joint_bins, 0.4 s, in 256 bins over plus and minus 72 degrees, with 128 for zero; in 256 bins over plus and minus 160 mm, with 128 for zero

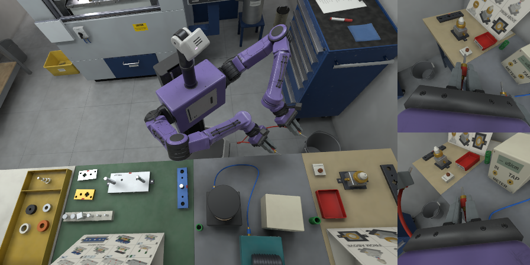R joints 121 6 71 105 35 75 77, 524 124 152, 80 25 -55, 30 -95 0, 15. L joints 155 55 39 129 43 77 65, 541 260 198, 78 19 -60, 22 -97 -1, 16. Torso joints 674. Base. Camera 669 -304 1113, -41 19 -89, 59 80 -11

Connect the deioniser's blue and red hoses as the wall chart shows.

142 130 128 140 135 156 137 0 116 128 135 118 144 100 108 0 128 128 128 128
